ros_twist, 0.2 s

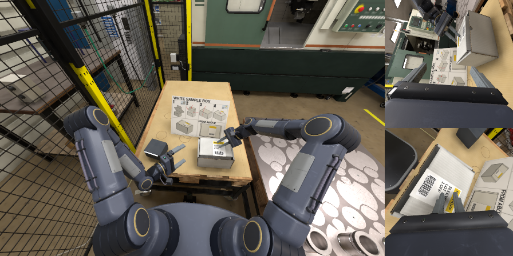R 523 -128 292, 2 61 -79, 80 46 38, 20. L 396 87 350, 72 -68 -13, -17 0 -98, 110. Base. Head 5 48. Camera 47 6 953, 67 6 -74, 9 -100 0

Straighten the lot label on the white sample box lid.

right_twist: {linear: {x: 0.000, y: 0.000, z: -0.001}, angular: {x: -0.03, y: -0.03, z: 0.00}}
right_gripper: {position: 0.013}
left_twist: {linear: {x: 0.000, y: 0.000, z: 0.000}, angular: {x: 0.00, y: 0.00, z: 0.00}}
left_gripper: {position: 0.110}
cmd_vel: {linear: {x: 0.000, y: 0.000}, angular: {z: 0.00}}
head: {pan: 0.00, tilt: 0.00}
